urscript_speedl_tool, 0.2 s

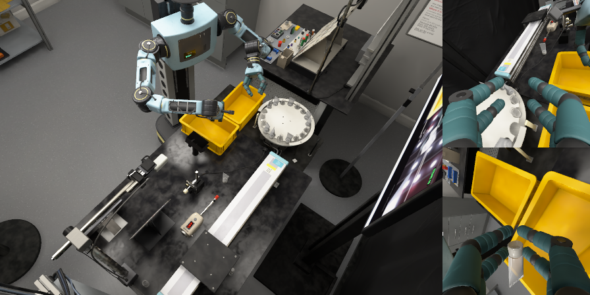R 50 1138 917, 21 79 57, -10 60 -80, 4, tips 18 -12 129, 19 9 128, -19 16 130, -19 -17 131. L 223 1058 981, 7 47 -88, -90 40 14, 33, tips 19 24 131, 19 -25 131, -19 -25 131, -19 25 131. Base. Camera 2110, 5 85 53, 100 -5 0

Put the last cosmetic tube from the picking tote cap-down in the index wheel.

speedl(in_tool([0.140, -0.019, -0.042, 0.53, 0.32, 0.82]), a=5) # right
rq_move(246) # right
set_thumb([0.000, 0.000, 0.000]) # right
set_index([0.000, 0.000, 0.000]) # right
set_middle([0.000, 0.000, 0.000]) # right
set_ring([0.000, 0.000, 0.000]) # right
speedl(in_tool([0.072, 0.056, 0.014, 0.15, 0.22, 0.38]), a=5) # left
rq_move(180) # left
set_thumb([0.000, 0.000, 0.000]) # left
set_index([0.000, 0.000, 0.000]) # left
set_middle([0.000, 0.000, 0.000]) # left
set_ring([0.000, 0.000, 0.000]) # left
set_base([0.000, 0.000, 0.00])
